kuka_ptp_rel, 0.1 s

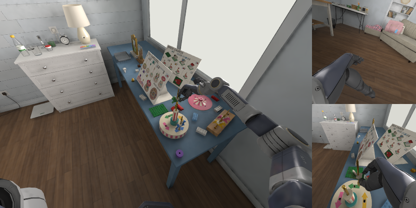R joints 32 70 -73 52 97 -51 1, 669 -111 968, -13 54 -83, 96 28 2, 3, tips 15 34 124, 16 61 125, 7 45 63, -10 43 56, -22 42 51. L joints -42 -37 2 67 -28 -84 -134, 46 438 629, 37 67 -65, 87 -49 0, 96, tips 15 12 123, 21 -106 124, 4 -106 125, -13 -107 122, -28 -104 102. Torso joints 607. Base. Head 3 45. Camera 114 4 1471, 71 4 -71, 5 -100 0

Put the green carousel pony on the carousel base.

R: PTP_REL {A1 -2.09, A2 -1.07, A3 0.83, A4 -2.57, A5 0.65, A6 0.03, A7 -2.97}
R: GRIP(0.0)
